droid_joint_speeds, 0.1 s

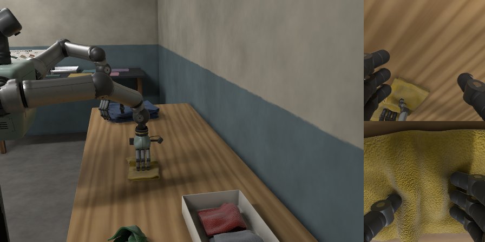R joints 96 -10 -122 61 -64 21 -104, 570 59 22, -1 -2 -100, -3 -100 2, 56, tips 0 -36 145, 23 38 146, 0 38 146, -23 38 146. L joints 133 65 -125 127 -78 8 3, 456 331 199, 18 -1 -98, 81 57 14, 79, tips 0 49 145, 23 -48 147, 0 -48 147, -23 -48 147. Torso joints 705. Base. Camera 458 -1401 674, 19 94 -29, 98 -20 0

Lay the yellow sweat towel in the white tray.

[0.00, 0.00, 0.00, 0.00, 0.00, 0.00, 0.00, 0.44, 0.000, -0.016, 0.005, 0.000, 0.000, 0.000, 0.000, 0.017, 0.002, 0.000, 0.017, 0.002, 0.00, 0.00, 0.00, 0.00, 0.00, 0.00, 0.00, 0.37, 0.000, 0.000, 0.000, 0.000, 0.000, 0.000, 0.000, 0.000, 0.000, 0.000, 0.000, 0.000, 0.000, 0.000, 0.000, 0.00]
